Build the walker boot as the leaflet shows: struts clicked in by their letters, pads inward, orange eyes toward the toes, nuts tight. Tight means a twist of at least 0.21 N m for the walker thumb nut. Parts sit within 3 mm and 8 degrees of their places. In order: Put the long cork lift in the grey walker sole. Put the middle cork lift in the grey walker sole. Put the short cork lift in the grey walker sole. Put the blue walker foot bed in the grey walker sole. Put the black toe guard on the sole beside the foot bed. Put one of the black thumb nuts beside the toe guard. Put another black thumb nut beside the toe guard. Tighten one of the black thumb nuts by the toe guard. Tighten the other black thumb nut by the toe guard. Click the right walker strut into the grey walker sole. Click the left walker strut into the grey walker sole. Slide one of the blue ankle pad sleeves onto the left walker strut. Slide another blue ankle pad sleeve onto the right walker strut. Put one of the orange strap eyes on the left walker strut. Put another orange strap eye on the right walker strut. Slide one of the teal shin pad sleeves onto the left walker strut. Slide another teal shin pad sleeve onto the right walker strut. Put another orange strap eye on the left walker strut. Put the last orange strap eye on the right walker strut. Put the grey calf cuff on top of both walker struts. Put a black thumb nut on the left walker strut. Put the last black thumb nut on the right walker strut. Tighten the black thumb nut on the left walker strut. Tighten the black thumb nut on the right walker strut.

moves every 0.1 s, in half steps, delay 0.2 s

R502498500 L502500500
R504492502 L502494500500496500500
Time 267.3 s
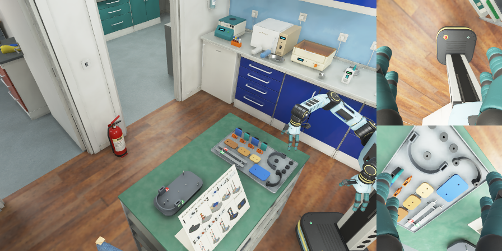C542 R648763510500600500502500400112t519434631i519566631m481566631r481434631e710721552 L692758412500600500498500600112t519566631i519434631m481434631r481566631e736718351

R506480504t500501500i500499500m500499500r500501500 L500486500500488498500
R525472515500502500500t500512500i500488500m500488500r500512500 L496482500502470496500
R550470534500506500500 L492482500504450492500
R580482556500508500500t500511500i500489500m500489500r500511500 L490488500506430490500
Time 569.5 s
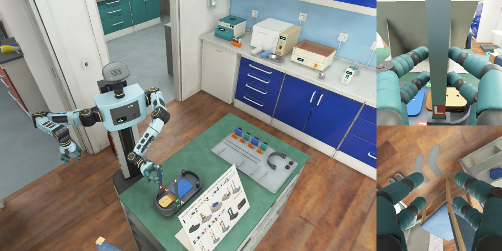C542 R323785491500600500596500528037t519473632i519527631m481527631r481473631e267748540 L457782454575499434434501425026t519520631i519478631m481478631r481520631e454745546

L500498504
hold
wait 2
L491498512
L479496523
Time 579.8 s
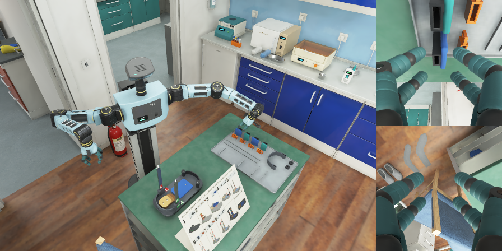C542 R363769475500600500596500528037t519473632i519527631m481527631r481473631e307733524 L596803582473593524432499427032t519524631i519476631m481476631r481524631e544737604

hold
L498510502e500498492
L500524502500502500500
L500542502
L500552502
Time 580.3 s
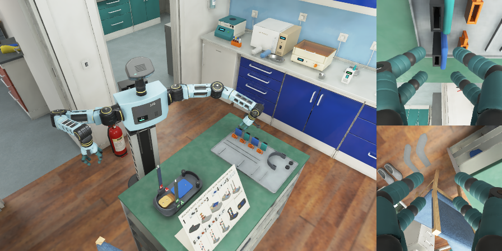C542 R363769475500600500596500528037t519473632i519527631m481527631r481473631e307732524 L596805582473593524432499427032t519524631i519476631m481476631r481524631e544737603

L498550502500500498500
L498542502
L498526502
hold
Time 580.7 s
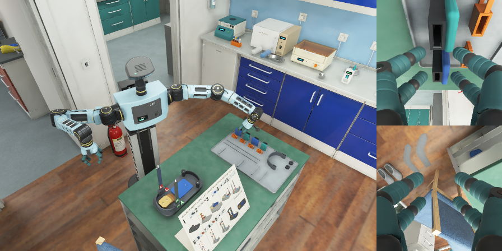C542 R363769475500600500596500528037t519473632i519527631m481527631r481473631e307732524 L596812582473593525431500427032t519524631i519476631m481476631r481524631e544739601

hold
Lt500496500i500505500m500505500r500496500
hold
Lt500496500m500505500r500496500
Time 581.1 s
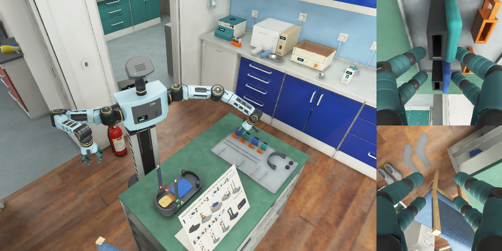C542 R363769475500600500596500528037t519473632i519527631m481527631r481473631e307732524 L596815582474593525431500427031t519523631i519476631m481477631r481524631e544740600

Lt500496500i500505500m500505500r500496500
Lt500496500r500496500
Lt500498500i500504499m500504499r500496499
Lt500494497i500512495m500513495r500487495
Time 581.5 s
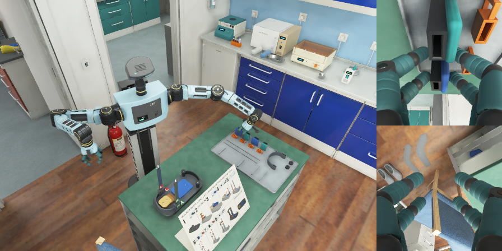C542 R363769475500600500596500528037t519473632i519527631m481527631r481473631e307732524 L596815582474593524431500427021t519519631i519481631m481482631r481520631e544740600

Lt500489495i500518492m500520491r500480492
L498498500t500491496i500515493m500519492r500482492
L498488500i500508497m500517493r500483494
L498476500t500500501i500501500m500515494r500485494
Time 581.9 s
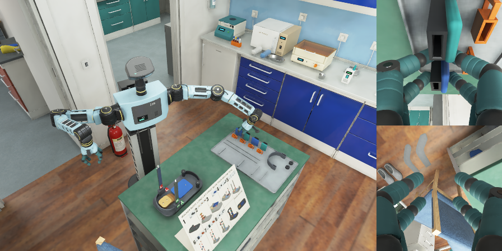C542 R363769475500600500596500528037t519473632i519527631m481527631r481473631e307732524 L596815582474593524431500427000t519510628i519494626m481483630r481518630e544740600

L498458502t500506502i500492503m500506498r500494498
L498444502t500508503i500489504m500503499r500498499
L498444502t500506503i500489505m500501501r500498501
L498454502r500497501
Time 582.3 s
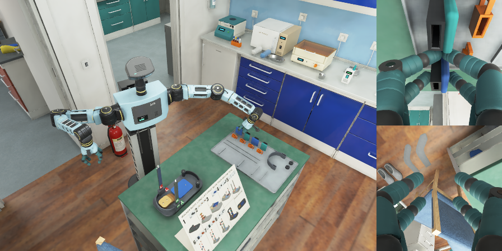C542 R363769475500600500596500528037t519473632i519527631m481527631r481473631e307732524 L596809582474594524431500427006t519514629i519491627m481483631r481519630e544738602

L498472500i500496502r500496501
Lr500495500
L498494502m500503499r500495499
Lm500504499r500495499
